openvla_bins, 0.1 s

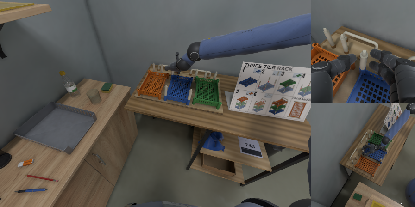R 133 -266 954, -10 -18 98, 99 -9 8, 30, tips 0 -27 177, 15 25 178, -15 25 178. Base. Camera 629, 0 -69 -72

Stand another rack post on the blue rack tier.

128 122 122 128 128 128 50 128 128 128 128 128 128 128 128 128 128 128 128
